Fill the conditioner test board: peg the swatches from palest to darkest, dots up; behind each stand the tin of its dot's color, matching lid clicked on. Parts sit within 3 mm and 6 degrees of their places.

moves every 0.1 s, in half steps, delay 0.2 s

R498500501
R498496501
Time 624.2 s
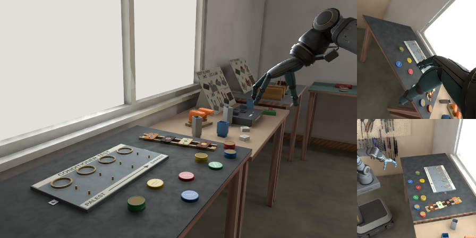C516 R566538431500600500402500518081t513490603i518589604m503590605e613522361

R497486499e500488500
R497472499e500472500
R497456499e500456500
R498444501e499448503
R498434501e496446505
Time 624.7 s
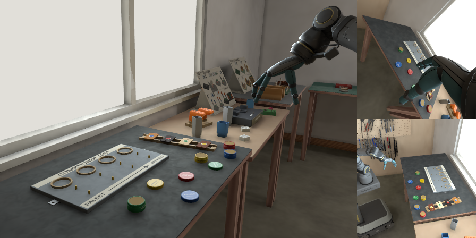C516 R566536431500600500402500518081t513490603i518589604m503590605e613521361

R498436501e498446504
R498440501e498446501
R498446501e500446500
R498446501e500446500
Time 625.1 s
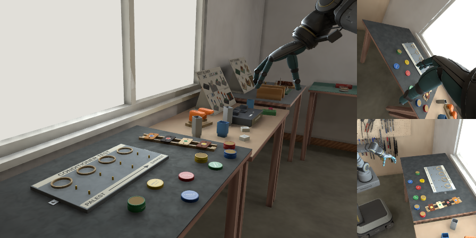C516 R566526431500600500402500518081t513490603i518589604m503590605e613512362

R497446499e500446500
R497448499e500446500
R497448499e502446499
R498446501e500446500
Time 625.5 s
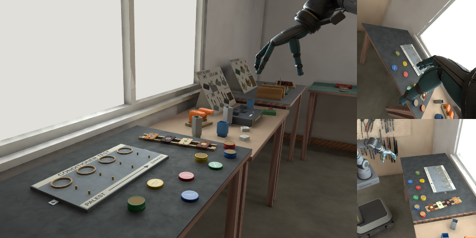C516 R566517431500600500402500518081t513490603i518589604m503590605e613503362

R498444501e500446500
R498446501e500446500
R497448499e500446500
R497450499e502446499
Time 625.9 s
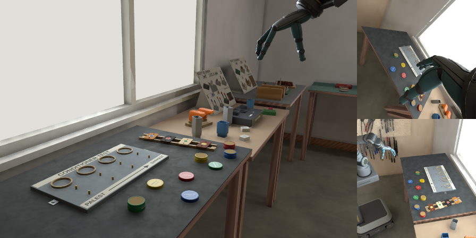C516 R566508431500600500402500518081t513490603i518589604m503590605e613494362

R497458499e502446496
R498470501e504456495
hold
hold
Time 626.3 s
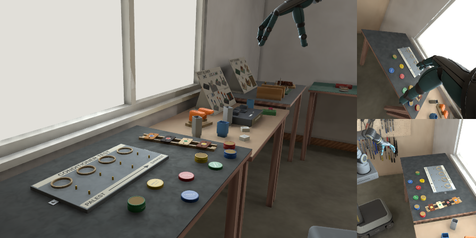C516 R566500431500600500402500518081t513490603i518589604m503590605e613486361

hold
hold
B501499499
B505494496
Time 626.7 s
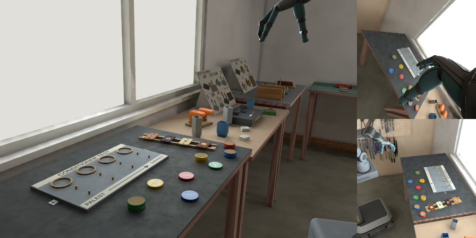C516 R566498431500600500402500518081t513490603i518589604m503590605e613482361

B511485490
B519475484
B525466477
B531458472
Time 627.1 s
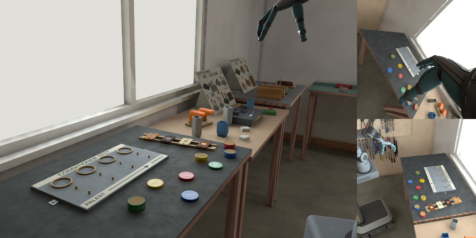C516 R566498435500600500402500520081t513490603i518589604m503590605e612482364

B535452468
B539447465
B541443462
B543440460
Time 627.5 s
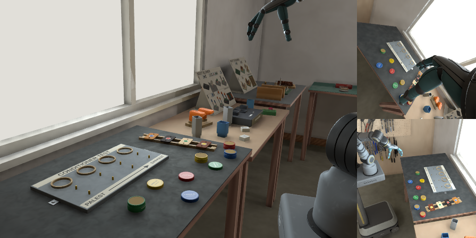C516 R564498458500600500404500527081t513490603i518589604m503590605e606482381

B543440460
B542441461
B540445463
B537449466
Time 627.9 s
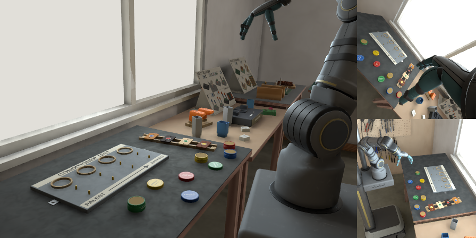C516 R566498488500600500407500538081t513490603i518589604m503590605e598482406

R497498499 B533455470
B528462475
R499498498 B522471480
B515480486
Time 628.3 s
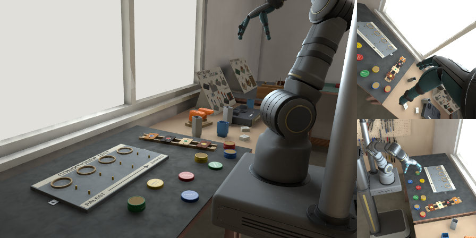C516 R569498514500600500411500546081t513490603i518589604m503590605e594482430

B508489493
hold
hold
hold
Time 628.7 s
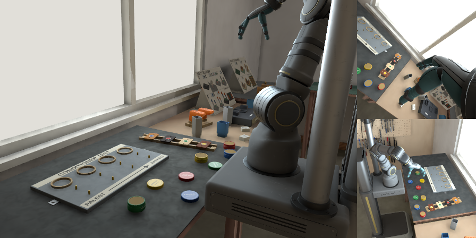C516 R571498523500600500413500549081t513490603i518589604m503590605e593482441

hold
hold
R492508502t500503501i500497501m500497500
R484518505t500509501i500491501m500491500
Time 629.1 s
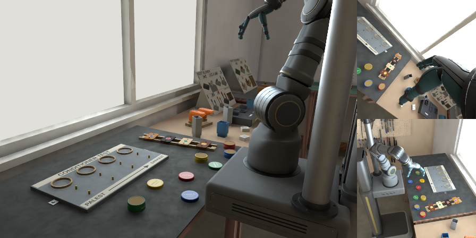C516 R571498522500600500413500549081t513490603i518589604m503590605e593482441

R467538508500498500500t500512501i500489501m500488500
R452558512500496500500t500512500i500488500m500488500
R433580516500494500500t500504500i500499500m500499500
R422594521500494500500t500516500i500491500m500495500
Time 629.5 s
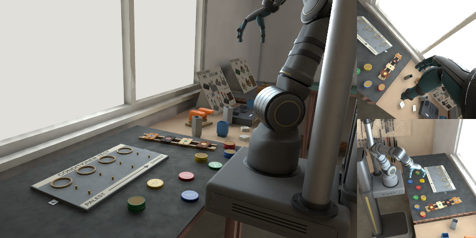C516 R569502523500600500413500549067t513499605i518579606m503580605e593482440

R413604521500492500500t500502500i500498500
R409608524500492500500t501513500i500492500m500494500
R408610522500492500500t500495500i500501500m500498500
R409610524500494500500
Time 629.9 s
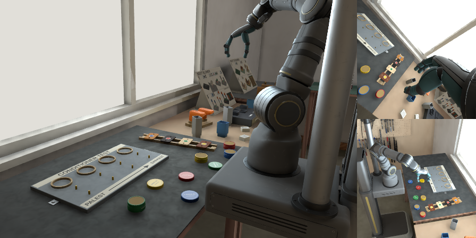C516 R556517526500600500411500545052t513509605i518572606m503574605e592482441

R409610524502494499500m500501500
R409610524502494499500
R409610524503492501500
R408610522501492502500
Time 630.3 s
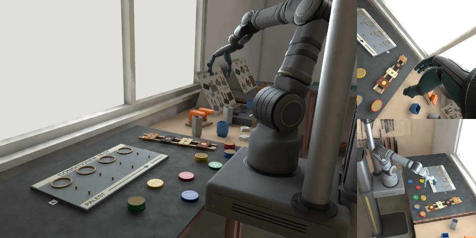C516 R542535530500600500409500542055t513506605i518573606m503573605e591483447

R408610522
R411610523500494500500
R419610520500494500500
R430610518
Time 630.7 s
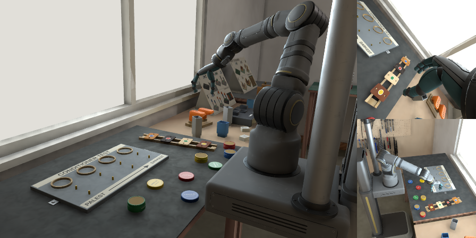C516 R527553533500600500407500538056t513505605i518573606m503574605e590487459

R445608514502496499500
R458602511
R469596507502498499500e481538546
R480590505501498502500e484538540
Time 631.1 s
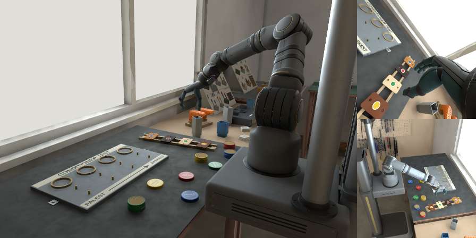C516 R516571536500600499406500535056t513505605i518573606m503574605e587495471

R488584503e490536534
R494578501
R498574501
R500570500
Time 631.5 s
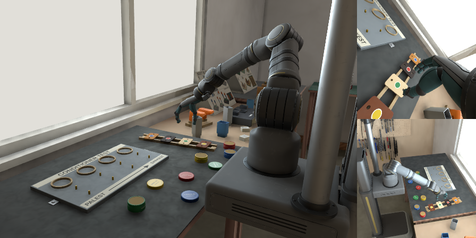C516 R513586537500600500406500534056t513505605i518573606m503574605e584501478

R500558500
R500544500
R498526501
hold
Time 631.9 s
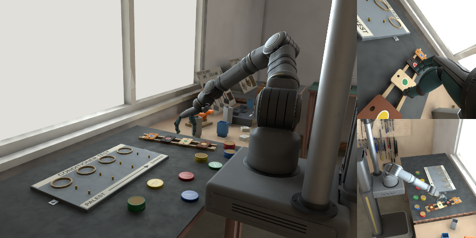C516 R512597537500600500406500534056t513505605i518573606m503574605e584507483

hold
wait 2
R499504498
R500512496
R500524496
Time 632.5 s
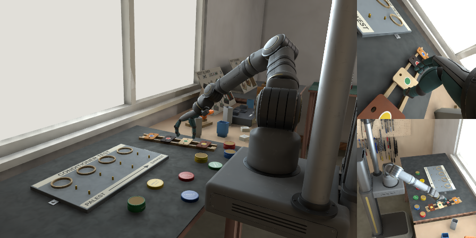C516 R512599537500600500406500534056t513505605i518573606m503574605e583509484

R499530498
R499530498
R500526500
R500516500
